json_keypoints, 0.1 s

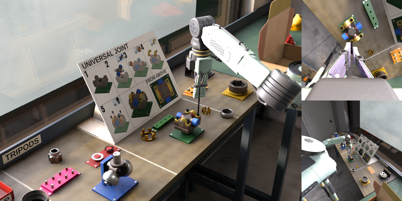R 592 39 173, 0 0 -100, 49 -87 0, 4. Base. Camera 497 1368 876, 17 -86 -49, -98 -20 0
{"arm": {"points": [591.6, 39.1, 292.7, 585.9, 49.8, 172.8, 597.5, 29.0, 172.7]}, "base": [0.0, 0.0, 0.000]}

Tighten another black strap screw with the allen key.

{"arm": {"points": [590.6, 39.9, 292.7, 582.0, 45.6, 172.8, 598.9, 34.8, 172.7]}}
